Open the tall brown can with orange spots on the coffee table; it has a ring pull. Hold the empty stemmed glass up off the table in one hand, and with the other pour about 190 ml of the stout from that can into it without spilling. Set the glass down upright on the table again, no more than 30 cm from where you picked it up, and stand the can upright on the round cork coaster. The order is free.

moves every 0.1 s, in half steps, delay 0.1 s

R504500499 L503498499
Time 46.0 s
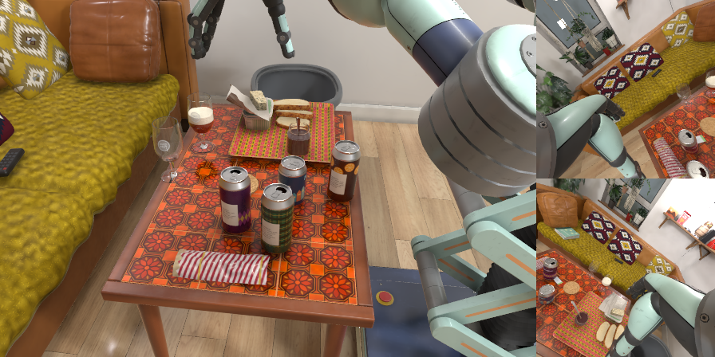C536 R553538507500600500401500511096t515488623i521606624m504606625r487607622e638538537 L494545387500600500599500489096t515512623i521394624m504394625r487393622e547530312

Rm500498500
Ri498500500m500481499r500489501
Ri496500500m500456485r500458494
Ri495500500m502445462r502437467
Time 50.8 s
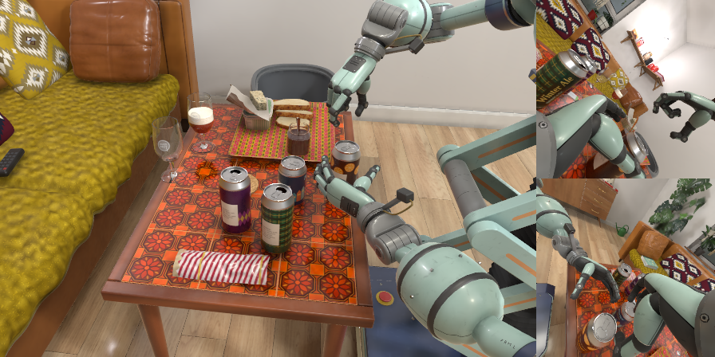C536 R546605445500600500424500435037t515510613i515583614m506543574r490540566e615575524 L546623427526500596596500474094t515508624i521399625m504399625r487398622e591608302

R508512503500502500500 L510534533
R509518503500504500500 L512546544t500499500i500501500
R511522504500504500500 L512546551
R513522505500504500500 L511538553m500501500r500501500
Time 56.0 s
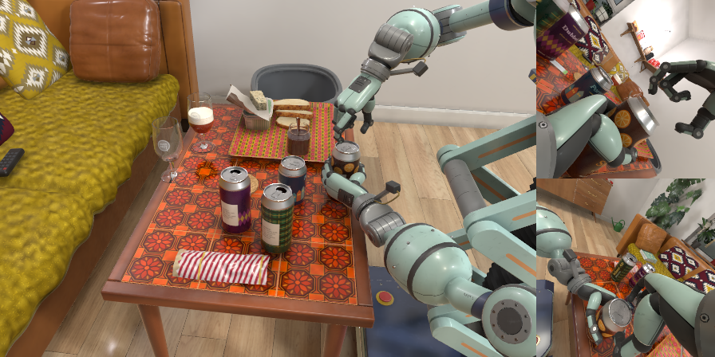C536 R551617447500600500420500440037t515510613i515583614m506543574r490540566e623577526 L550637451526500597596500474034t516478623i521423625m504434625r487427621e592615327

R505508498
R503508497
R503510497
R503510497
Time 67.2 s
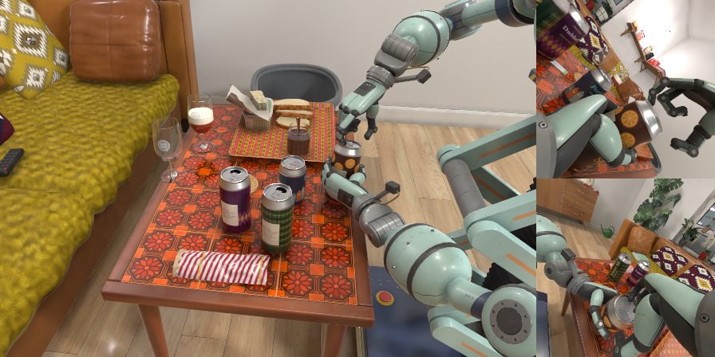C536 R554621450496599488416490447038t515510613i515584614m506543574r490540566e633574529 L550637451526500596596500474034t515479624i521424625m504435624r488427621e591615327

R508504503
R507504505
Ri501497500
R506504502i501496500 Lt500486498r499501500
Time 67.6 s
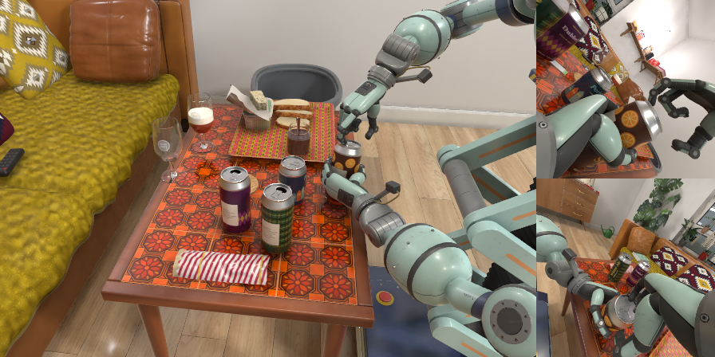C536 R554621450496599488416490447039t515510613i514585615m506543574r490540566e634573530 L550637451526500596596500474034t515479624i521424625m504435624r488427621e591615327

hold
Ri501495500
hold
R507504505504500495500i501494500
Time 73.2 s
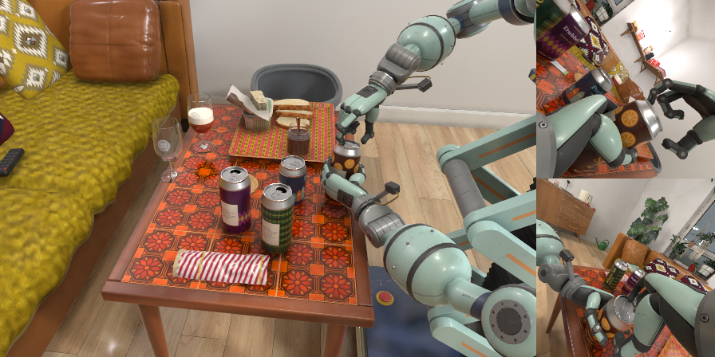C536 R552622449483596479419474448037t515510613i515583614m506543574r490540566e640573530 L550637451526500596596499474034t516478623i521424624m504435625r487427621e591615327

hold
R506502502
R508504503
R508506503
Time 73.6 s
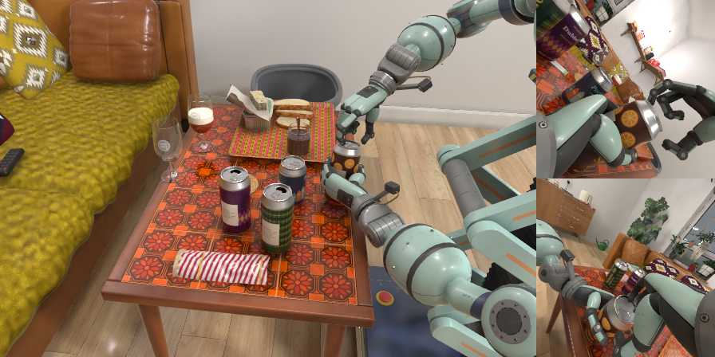C536 R553623450483596479419474448038t515510613i515583614m506543574r490540566e640572530 L550637451526500596596500474034t515479624i520424625m504435625r488428621e591615327

R508506503
R509506505i500499500
R511504506
R511506506i500497501
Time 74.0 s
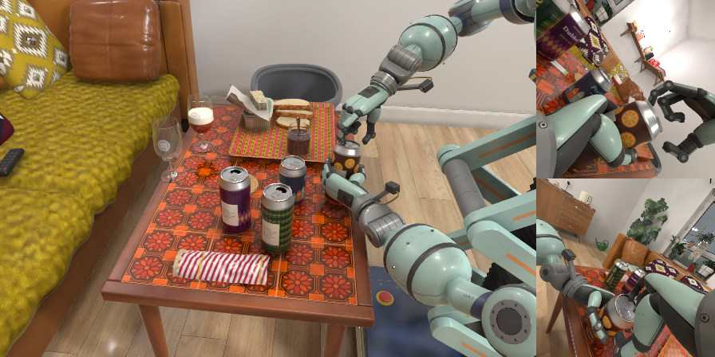C536 R554623450482596479419474448039t515511613i515586614m506543574r490540566e641571531 L550637451526500596596500474035t515479624i520424625m504435625r488428621e591615327

R511506504i500496501
R511506504i501495501
R511506506i501493500
R511506506
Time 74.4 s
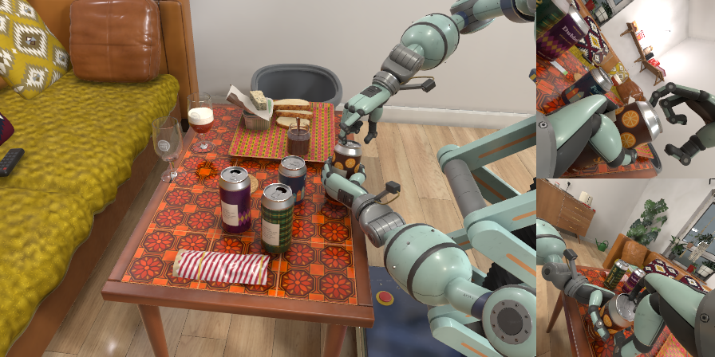C536 R555623451482596479419473448040t515511613i515587615m506543574r490540566e642569531 L550637451526501596596500474035t514479624i520424625m504435625r488428621e591615327

R513508506i501491500 Lt501485498r500501500
hold
Ri501490500 L499498497
Ri502489499
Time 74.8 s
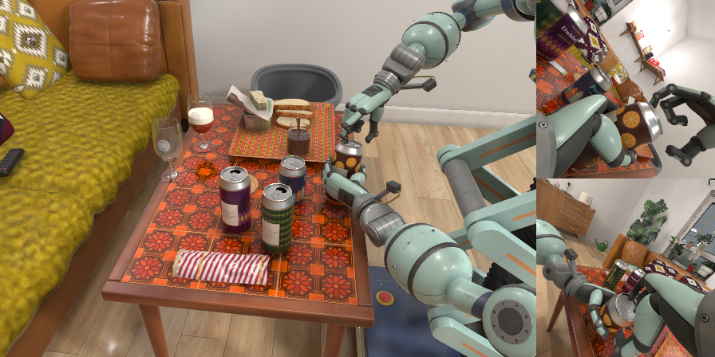C536 R555623451482596479419473448040t515510613i514587615m506543574r490540566e643568532 L550637451526501596596500474035t514480624i520425625m504435625r489427621e592615327

Ri502488499
Ri502487499 Lt502484497i500505500m501505498r499501500
R509506503i501487499
R511508504i501487499
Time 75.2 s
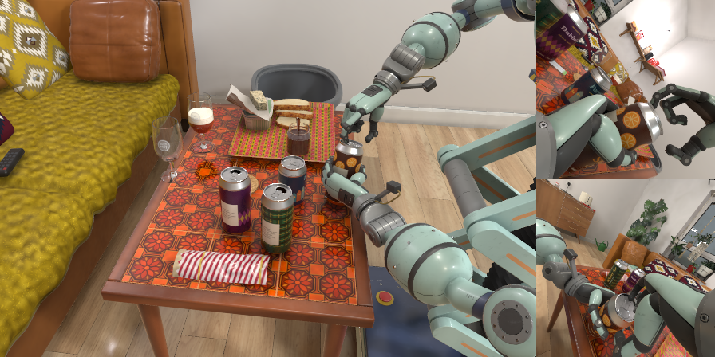C536 R555623452482596479419473448039t515510613i515585614m506543574r490540566e643568532 L550637451526501596596500474035t513480624i521425625m504436625r488427621e592615327

R513508505i501487499
R515508505 Lt504484497
Ri502487499
Ri503486498
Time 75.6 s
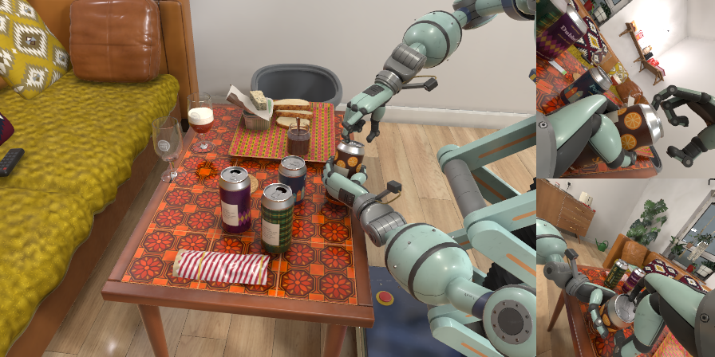C536 R556623452482596479419473448039t515510613i514585614m506543574r490540566e643567532 L551637452526501596596501474035t513481623i521426625m504436624r488426621e592616327

hold
Lt505483498i500503500m500503499
R504498499500500500500i502486498
R506502500501500498500i502485498
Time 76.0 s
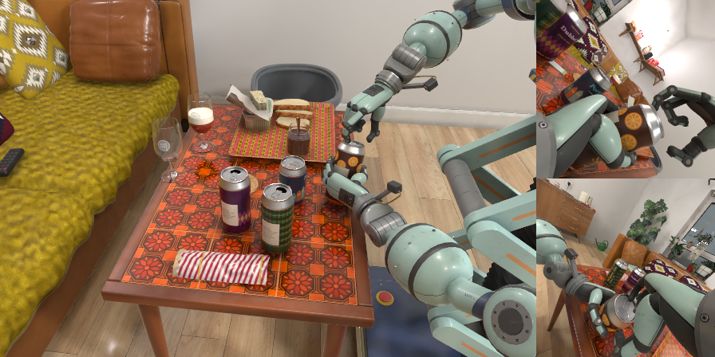C536 R556622452481596479419473448038t515510613i515583614m506543574r490540566e643567532 L551638452526501596596501474036t514481624i521425625m504436625r488426621e592616327

R512506502
R513508505 Lt506482497i500504499r499501500
R511506504503500497500i502488498
hold
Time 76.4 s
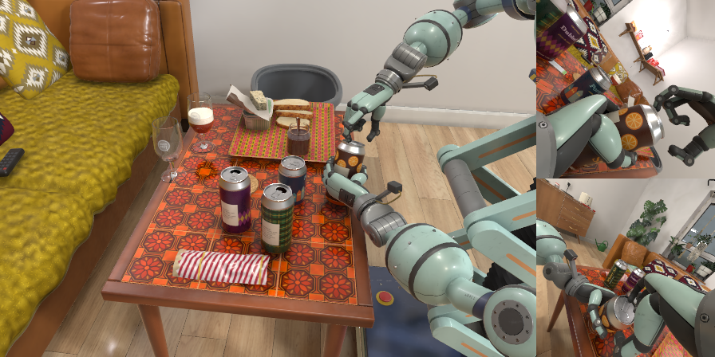C536 R556622452481596479419473448037t515510613i515582614m506543574r490540566e643566533 L551638452526501596596501474036t514482624i521426625m504436625r488426621e592616327

R510504501
hold
hold
Ri499507501 Lt501486498i500507499m500505498r500502500
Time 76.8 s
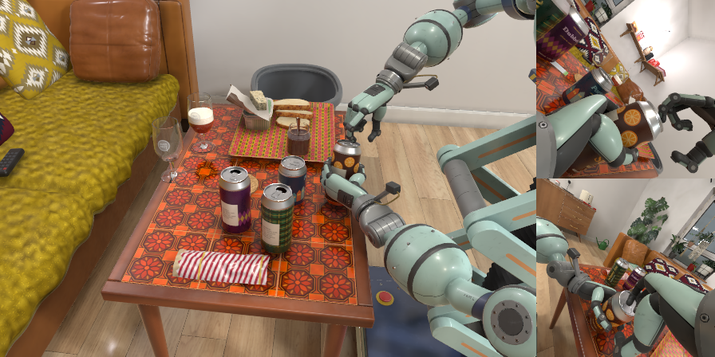C536 R557623453483596480419474448032t515511613i517571612m506543574r490540566e643566533 L550638451526501597597500474034t518478623i521423625m504435625r487426621e592615327

Ri498511502
Ri498510502
Ri499505501
R504498501500498500500t500501499i500503499 Lt499486498
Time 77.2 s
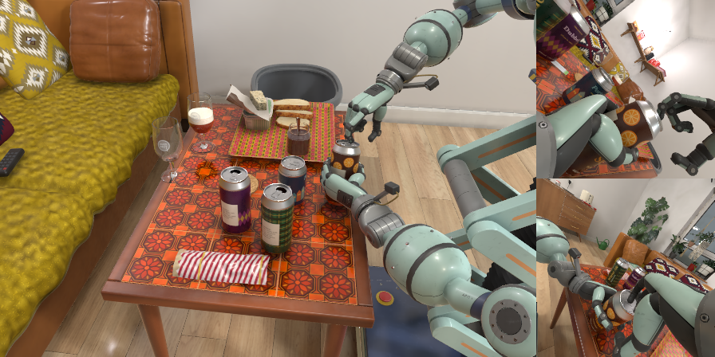C536 R557623453483596480419475447036t515510613i515580614m506543574r490540566e643566533 L549637451526500597597499474034t518478623i520424624m504435625r487427621e591615327

R506494502501492503500
R506486502503482503500t500502499i500501500
R505480504505474504500t500504499i500496500m500500499
R503478503504468506500t500501498i500499498m500501500
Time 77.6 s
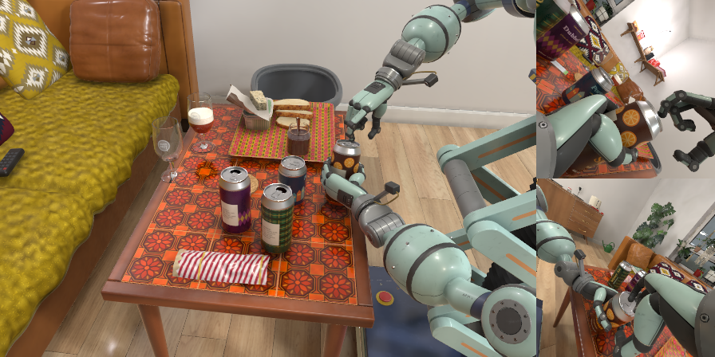C536 R558621453483596480425474439036t515512612i515583614m506543574r490540566e642563534 L550637451526500596596499474034t517478624i520424624m504435625r487427621e591615327

R502482501504464506500t500502498i500498499m500500499
R496488499506464506500t500507499i501493498m500500498r500500499
R494494494506464506500t500501497i500498496m500499500r500500501
R494496492504464506500t501502496i501498495m500500501
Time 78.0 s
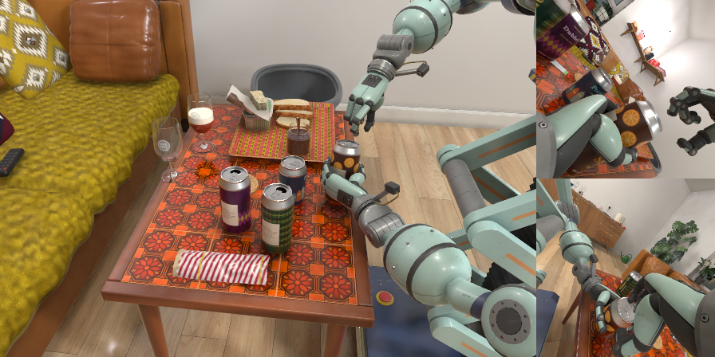C536 R556618453484597480447474419027t515518610i516576611m506544573r490540565e638559535 L550637451526500596596499474034t517479624i520424624m504435625r487427621e591615327

R494496492504462506500i500500497r500500501 Lt499486498r501501500
R493496491506462506500t501503498i501497499
R491496490506464506500i501495499m500500499r500500499
R492498493506464506500t500508498i501490497m500500497r500500497
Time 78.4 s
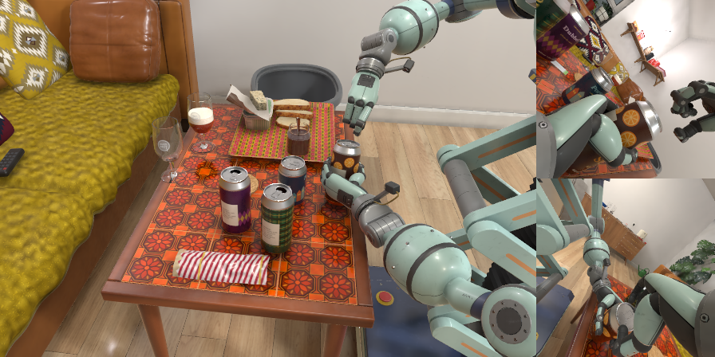C536 R555618451485597479469476408026t516518606i516575608m506544574r490540566e633563533 L550637451526500596596499474034t516479624i520424624m504435625r488427621e591615327

R494498494506464506500t500501500i500498500m500500501r500499500
R492498493506464506500t501503500i500499501m500500501r500500501
R492498493506464506500t500498501i500500501
R492498493506464506500t500505499i501492498m500500498r500501498
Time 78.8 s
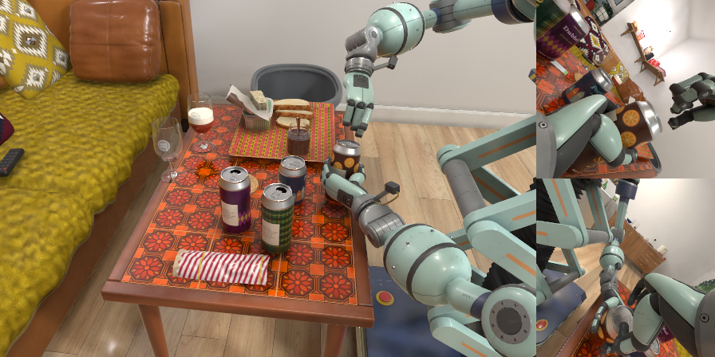C536 R552617450486597480497479402019t517522606i517570607m506544574r490540566e626569530 L550637451526500596596499474034t516479624i521424624m504435625r488427621e591615327

R491496495507466505500t500501500i500499500m500500501r501500500
R491496495507464505500t501504500i500499501m500500501r500500501
R492498493506464506500t500501500i500499501m500500501r500500501
R492498493506464506500t500506499i501493498m500500497r500500498
